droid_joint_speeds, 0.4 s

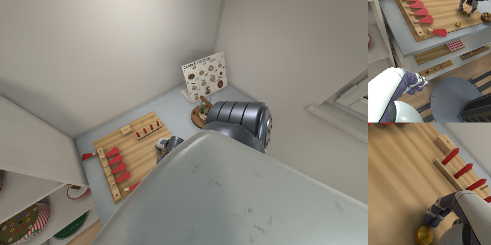R joints -27 16 -7 116 -3 -52 22, 357 -244 787, 0 0 -100, 100 -9 0, 42, tips 15 18 124, 23 75 126, 7 75 125, -10 40 66, -22 39 59. L joints -57 39 48 133 95 -92 -11, 151 333 1006, -57 -37 -74, -79 49 37, 96, tips 15 12 123, 21 -106 124, 4 -106 125, -13 -107 122, -28 -104 102. Torso joints 821. Base. Head -58 55. Camera 88 -61 1521, 30 -49 -82, -85 -53 0

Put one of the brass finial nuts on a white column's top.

[0.00, 0.00, 0.00, 0.00, 0.00, 0.00, 0.00, 0.68, -0.001, 0.011, 0.000, 0.000, -0.013, 0.000, 0.000, -0.013, 0.000, 0.000, 0.000, 0.000, 0.000, 0.000, 0.000, 0.00, 0.00, 0.00, 0.00, 0.00, 0.00, 0.00, 0.00, 0.000, 0.000, 0.000, 0.000, 0.000, 0.000, 0.000, 0.000, 0.000, 0.000, 0.000, 0.000, 0.000, 0.000, 0.000, 0.000, 0.000, 0.000, 0.000, 0.00, 0.00]
